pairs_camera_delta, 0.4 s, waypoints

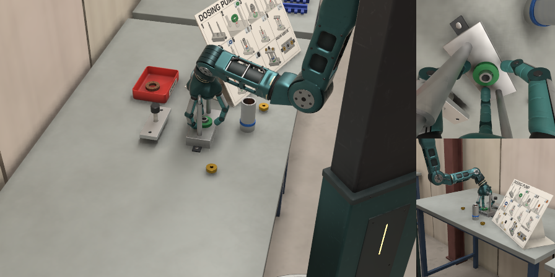R -11 -57 1739, 0 79 62, 29 59 -75, 56, tips 0 -36 153, 31 18 152, -32 18 153. Base. Camera 1075, 1 -79 -62

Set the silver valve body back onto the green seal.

position x=+0 y=-9 z=-7 grip=+3 thumb thumb_x=+0 thumb_y=-1 thumb_z=+0 index index_x=+1 index_y=+1 index_z=+0 middle middle_x=-1 middle_y=+1 middle_z=+0 | base forward=+0 left=+0 turn_left=+0.0
